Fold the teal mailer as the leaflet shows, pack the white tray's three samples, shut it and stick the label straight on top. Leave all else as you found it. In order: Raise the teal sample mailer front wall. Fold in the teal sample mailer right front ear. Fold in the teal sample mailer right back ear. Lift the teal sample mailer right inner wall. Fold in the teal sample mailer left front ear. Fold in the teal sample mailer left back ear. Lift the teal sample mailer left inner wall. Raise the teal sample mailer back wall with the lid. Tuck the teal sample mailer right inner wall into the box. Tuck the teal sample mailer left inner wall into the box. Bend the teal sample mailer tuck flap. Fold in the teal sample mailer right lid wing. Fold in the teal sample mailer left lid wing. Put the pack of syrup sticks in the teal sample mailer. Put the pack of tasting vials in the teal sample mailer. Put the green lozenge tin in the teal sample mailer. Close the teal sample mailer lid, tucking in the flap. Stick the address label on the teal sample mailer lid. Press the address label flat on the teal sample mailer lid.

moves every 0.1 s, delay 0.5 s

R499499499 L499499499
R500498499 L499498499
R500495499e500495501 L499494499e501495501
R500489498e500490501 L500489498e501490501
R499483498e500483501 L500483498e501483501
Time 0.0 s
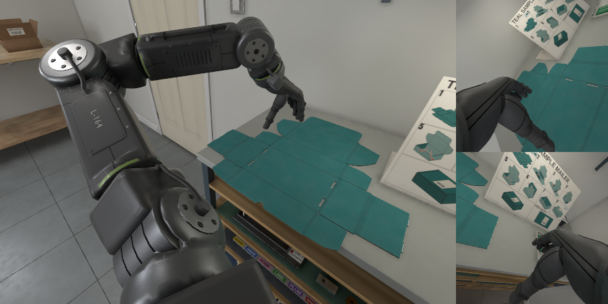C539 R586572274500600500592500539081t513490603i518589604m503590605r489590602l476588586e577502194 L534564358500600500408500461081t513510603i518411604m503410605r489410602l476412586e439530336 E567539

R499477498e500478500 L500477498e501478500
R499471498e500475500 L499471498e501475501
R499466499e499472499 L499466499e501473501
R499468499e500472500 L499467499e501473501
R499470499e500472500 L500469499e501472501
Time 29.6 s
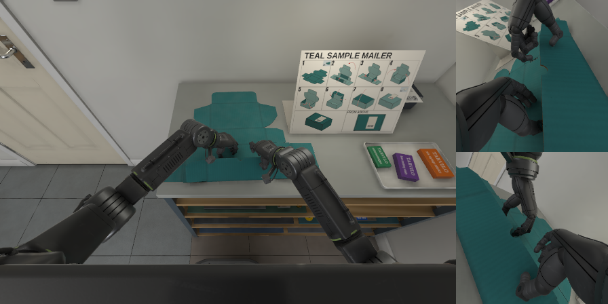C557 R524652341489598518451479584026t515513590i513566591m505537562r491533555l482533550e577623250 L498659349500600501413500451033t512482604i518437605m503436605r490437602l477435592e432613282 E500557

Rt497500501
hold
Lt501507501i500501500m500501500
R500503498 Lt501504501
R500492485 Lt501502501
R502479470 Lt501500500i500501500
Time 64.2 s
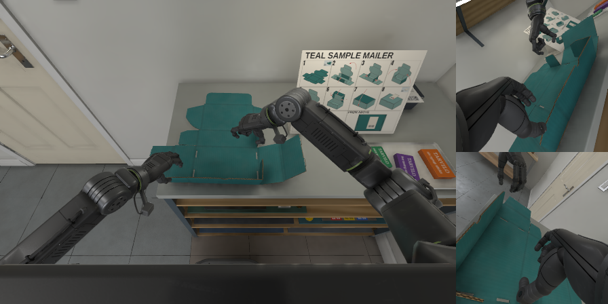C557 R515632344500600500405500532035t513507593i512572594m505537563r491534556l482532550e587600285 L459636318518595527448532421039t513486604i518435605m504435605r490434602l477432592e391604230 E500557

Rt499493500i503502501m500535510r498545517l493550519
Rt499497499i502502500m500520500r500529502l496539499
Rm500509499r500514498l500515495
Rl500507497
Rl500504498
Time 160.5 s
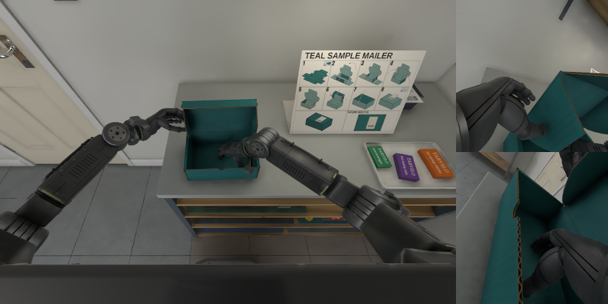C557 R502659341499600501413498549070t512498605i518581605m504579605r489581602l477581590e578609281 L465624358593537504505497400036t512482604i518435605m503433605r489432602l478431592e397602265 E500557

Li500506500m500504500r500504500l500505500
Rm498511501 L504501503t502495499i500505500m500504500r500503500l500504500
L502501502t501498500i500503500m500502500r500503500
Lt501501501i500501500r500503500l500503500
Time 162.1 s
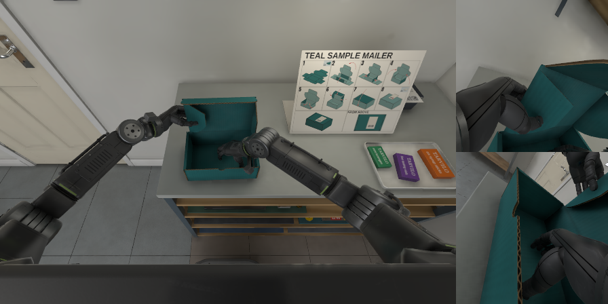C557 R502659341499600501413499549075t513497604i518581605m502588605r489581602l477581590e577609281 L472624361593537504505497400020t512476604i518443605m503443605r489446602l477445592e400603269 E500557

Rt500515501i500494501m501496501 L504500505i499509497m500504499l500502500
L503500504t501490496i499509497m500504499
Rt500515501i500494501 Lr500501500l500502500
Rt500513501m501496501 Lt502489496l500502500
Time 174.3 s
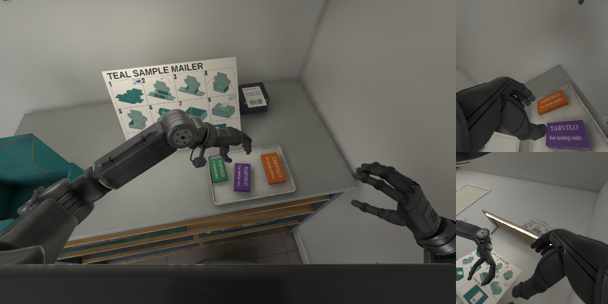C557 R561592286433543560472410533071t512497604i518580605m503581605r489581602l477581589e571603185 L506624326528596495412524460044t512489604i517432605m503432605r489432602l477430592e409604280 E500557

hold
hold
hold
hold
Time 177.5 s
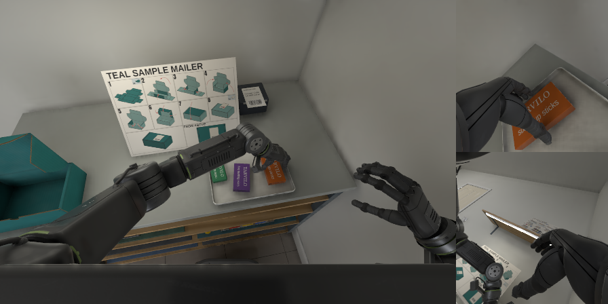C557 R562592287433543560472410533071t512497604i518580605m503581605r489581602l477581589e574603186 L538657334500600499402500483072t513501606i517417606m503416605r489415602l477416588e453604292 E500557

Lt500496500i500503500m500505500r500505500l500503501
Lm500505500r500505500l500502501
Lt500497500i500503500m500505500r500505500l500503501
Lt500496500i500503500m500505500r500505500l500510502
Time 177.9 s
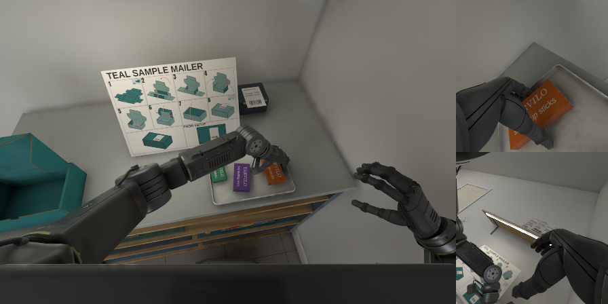C557 R562592287433543560472410533071t512497604i518580605m503581605r489581602l477581589e575603186 L538658334500600499402500483078t513506605i517415606m503416605r489415602l477416588e453604292 E500557

Lm500505500r500505500l500508501
Lt500497500i500503500m500505500r500505500l500506500
Lt500497500m500505500r500505500l500505500
Lt500497500i500502500m500505500r500505500l500505500
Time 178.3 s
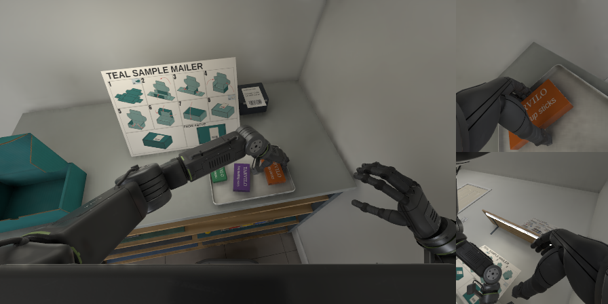C557 R562592287433543560472410533071t512497604i518580605m503581605r489581602l477581589e575603186 L538659334500600499402500483070t513502605i517418606m503420605r489420602l477421590e453604292 E500557

Lt500502500i500502500m500505500r500505500l500501500
Lm500499500r500505500l500499500
Li500502500m500499500r500505500
Lt499501500i500502500r500499500
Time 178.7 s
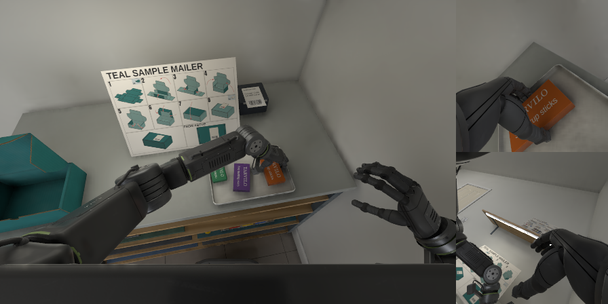C557 R562592287433543560472410533071t512497604i518580605m503581605r489581602l477581589e574603186 L538659334500600499402500483061t513498605i517422606m503427605r489427602l477432592e453604292 E500557

Lr500499500
Li500502500
Li500502500
Lt500501500
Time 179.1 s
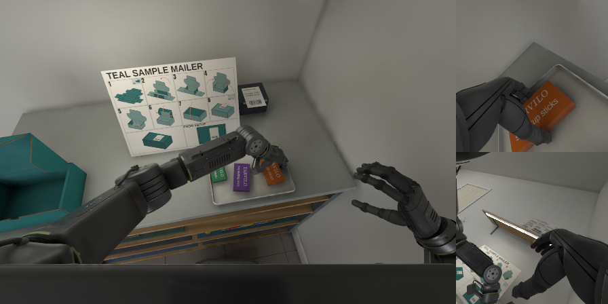C557 R562592287433543560472410533071t512497604i518580605m503581605r489581602l477581589e574603186 L538659334500600499402500483062t513501605i517424606m503429605r489432602l477433592e453604292 E500557

Li501502500
Li501503500
hold
Li500503500
Li500503500
Li500504500
Lt500497501i500500499m500501500
Lt500490501i499503499m500503499r500501500l500501500
Lt501484501i499505499m500504499r500502500
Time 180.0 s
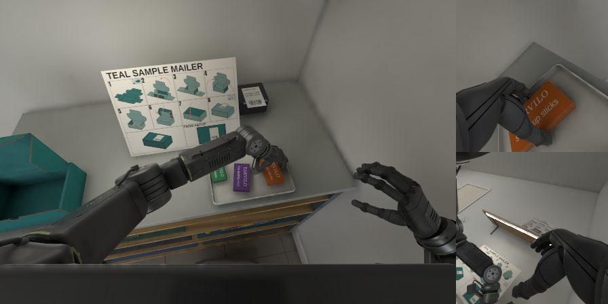C557 R562592287433543560472410533071t512497604i518580605m503581605r489581602l477581589e574603186 L538659334500600499402500483061t512503605i518430606m503428605r489431602l477432592e453604292 E500557

L499498499t501485501i500508500
L499494499i500510499m500504500r500503500l500501500
L499488499t500488500i500511499
L499479499l500501500
L499470499t500487500i500509499
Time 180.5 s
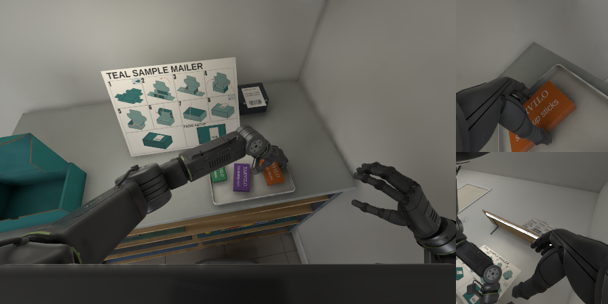C557 R562592287433543560472410533071t512497604i518580605m503581605r489581602l477581589e575603186 L538659334500600499402500483056t512499605i517430605m503430605r489431602l477433592e453604292 E500557

L499464500
L499463500
L499473499
L499484499
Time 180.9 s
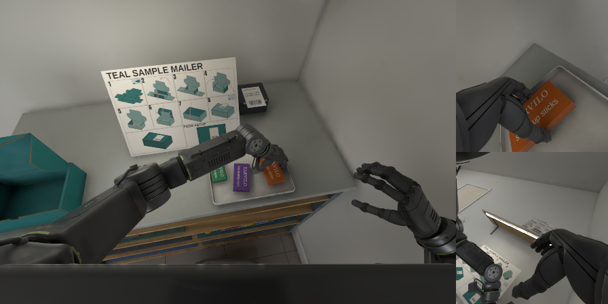C557 R562592286433543560472410533071t512497604i518580605m503581605r489581602l477581589e574603186 L538656334500600499402500482055t513499605i518431605m503431605r489433602l477434592e452604292 E500557

hold
hold
hold
hold
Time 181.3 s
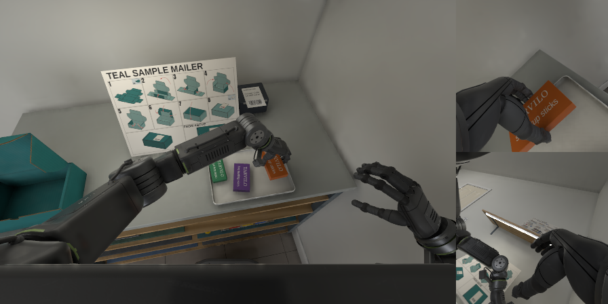C557 R562592286433543560472410533071t512497604i518580605m503581605r489581602l477581589e575603186 L538646334500600499402500482055t513499605i518431605m503432605r489433602l477434592e451602294 E500557

hold
L500499499e505505495
Le508510491
L492492503501495499500
L480482510501487496500
L461476513502480494500
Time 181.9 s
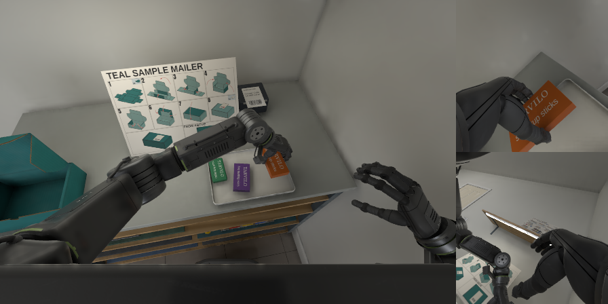C557 R562592286433543560472410533071t512497604i518580605m503581605r489581602l477581589e575603186 L538643334500600499402500482055t513499605i518431605m503432605r489433602l477434592e450601295 E500557

L443477510503477492500
L430482502503477492500t499486500r500503500
L423487493504479492500
L422491485504481493500
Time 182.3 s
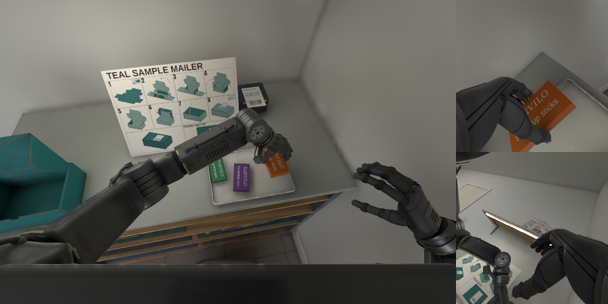C557 R562592286433543560472410533071t512497604i518580605m503581605r489581602l477581589e574603186 L536641335502600500402501478055t513499605i518431605m503432605r489433602l477434592e449604293 E500557

L422494479504482494500
L423496476504483495500
L424498474504484495500e436495441
L425498472503485496500e438487439
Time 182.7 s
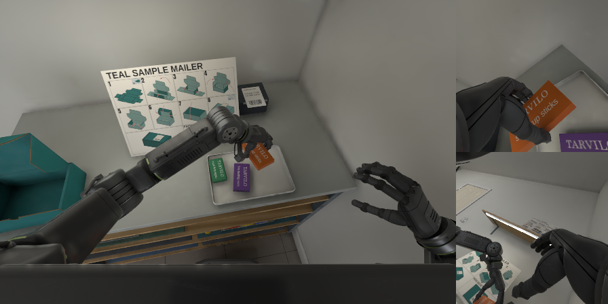C557 R562592286433543560472410533071t512497604i518580605m503581605r489581602l477581589e575603186 L520635337509600504410510457055t512499605i518431605m503432605r489433602l477434592e436607289 E500557

L425499470503486496500
L426499469503487497500
L426499469503487498500
L427499469502487498500
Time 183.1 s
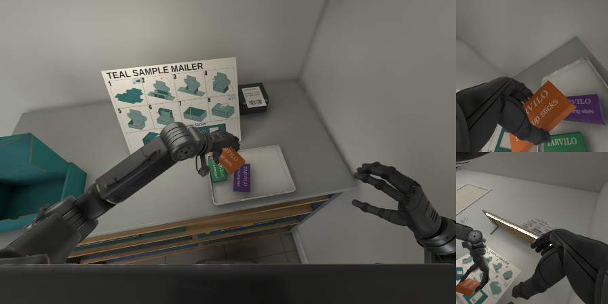C557 R562592287433543560472410533071t512497604i518580605m503581605r489581602l477581589e575603186 L493633331515598512424520439055t512499605i518432605m503432605r489433602l477434592e408609269 E500557

L427499470502487499500
L431499471501488500500
L438499474500489500500
L444499476500490500500e483447462
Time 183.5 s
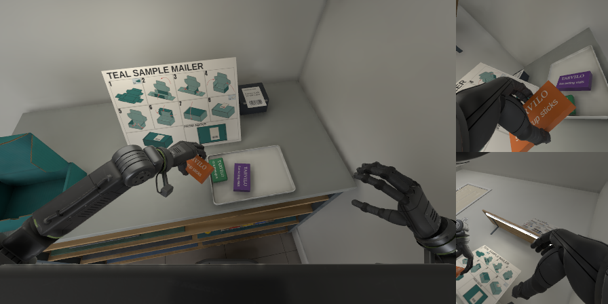C557 R562592287433543560472410533071t512497604i518580605m503581605r489581602l477581589e575603186 L469633322517597518435525428055t512499605i518432605m503432605r489433602l477434592e389600249 E500557

L443499477499490501500e494462453
L438499476499489502500e504475441
L430498475498488503500e518494429
L425498474498486503500e529508425
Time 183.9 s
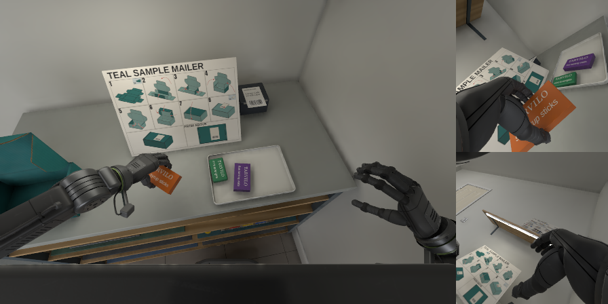C557 R562592287433543560472410533071t512497604i518580605m503581605r489581602l477581589e575603186 L448633314516596522446527421055t512499605i518432605m503432605r489433602l477434592e378584236 E500557

L422497475497486502500e535517431
L422497476496485502500t501486501i500508500e538523443
L422496479495485502500e538531458
L423496482495485502500e537540472
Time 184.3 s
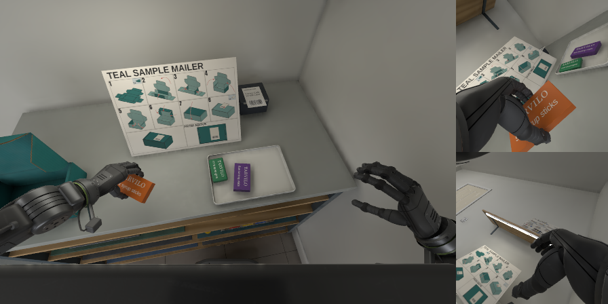C557 R562592287433543560472410533071t512497604i518580605m503581605r489581602l477581589e575603186 L427632306513596523456526414055t512499605i518432605m503432605r489433602l477434592e375569216 E500557

L423496486494484502500e532546489
L423496490493484502500e525548505
L422496497492482501500e509535519
L423496505492481501500
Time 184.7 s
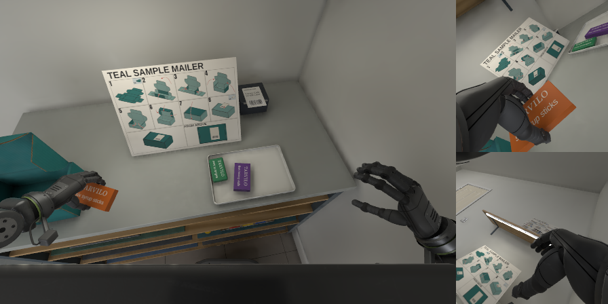C557 R562592287433543560472410533071t512497604i518580605m503581605r489581602l477581589e575603187 L402631299507598521470522407055t512499605i518431606m503432605r489433602l477434592e386575197 E500557

L425497517491480500500
L430500528491479500500
L443509535491479500500
L459521536491480501500
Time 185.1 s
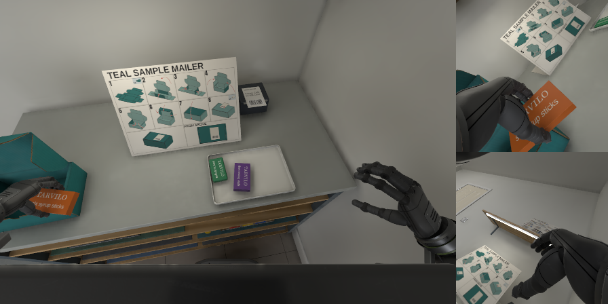C557 R562592287433543560472410533071t512497604i518580605m503581605r489581602l477581589e575603187 L380630295503599516483516403055t513499605i518431606m503432605r489433602l477434592e394586195 E500557

L476535527493485501500
L489546515
L496552505
L500555500
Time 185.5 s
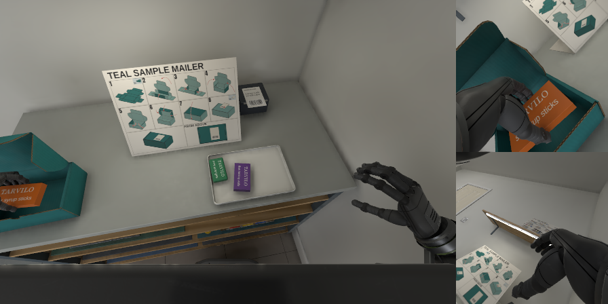C557 R562592287433543560472410533071t512497604i518580605m503581605r489581602l477581589e575603187 L357630300501600506505506400055t513499605i518431606m503432605r489433602l477434592e389589206 E500557

L501548498
L501538499
L501525499
L501515500
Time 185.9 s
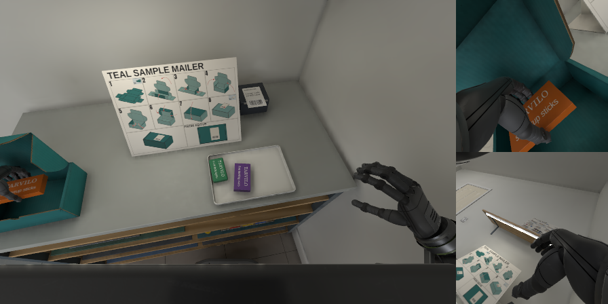C557 R562592287433544560472410533071t512497604i518580605m503581605r489581602l477581589e575603186 L348641308501600499520499402055t513499605i518431606m503432605r489433602l477434592e382587218 E500557

L501507500
hold
hold
hold
